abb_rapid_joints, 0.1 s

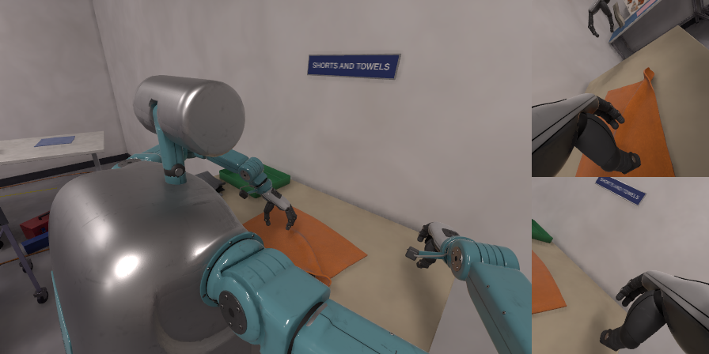R joints 3 92 5 115 88 -26 13, 530 -361 1023, 35 26 -90, 88 24 41, 56, tips 15 11 124, 22 82 126, 4 82 126. L joints 103 41 -102 118 72 -46 27, 458 57 919, 0 0 -100, -52 85 0, 56, tips 15 -11 125, 22 -82 125, 4 -82 125. Torso joints 255. Base. Camera -83 -407 1438, 65 63 -42, 71 -71 2
T_ROB_R: MoveAbsJ [3.3,91.9,5.3,114.8,88.0,-26.3,13.0], vmax, fine, tool0;
T_ROB_R: g_MoveTo 55.6;
T_ROB_R: Set_thumb [15.0,11.3,124.4];
T_ROB_R: Set_index [21.6,82.1,125.6];
T_ROB_R: Set_middle [3.9,81.7,125.7];
T_ROB_L: MoveAbsJ [103.2,40.5,-101.9,118.1,71.5,-45.8,26.8], vmax, fine, tool0;
T_ROB_L: g_MoveTo 55.9;
T_ROB_L: Set_thumb [14.6,-11.2,124.6];
T_ROB_L: Set_index [21.5,-82.3,125.5];
T_ROB_L: Set_middle [4.3,-82.0,125.2];
Set_torso [255.2];
Set_base [0.0,0.0,0.0];

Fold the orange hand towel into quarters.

T_ROB_R: MoveAbsJ [18.6,82.4,-6.6,110.5,89.1,-32.0,2.4], vmax, fine, tool0;
T_ROB_R: g_MoveTo 55.8;
T_ROB_R: Set_thumb [14.7,11.5,124.4];
T_ROB_R: Set_index [21.6,82.3,125.6];
T_ROB_R: Set_middle [3.9,81.9,125.8];
T_ROB_L: MoveAbsJ [103.8,40.7,-101.7,118.6,71.9,-46.3,26.9], vmax, fine, tool0;
T_ROB_L: Set_thumb [14.6,-11.0,124.6];
T_ROB_L: Set_index [21.5,-82.5,125.5];
T_ROB_L: Set_middle [4.3,-82.2,125.3];
Set_torso [251.4];
Set_base [0.0,-0.1,0.0];
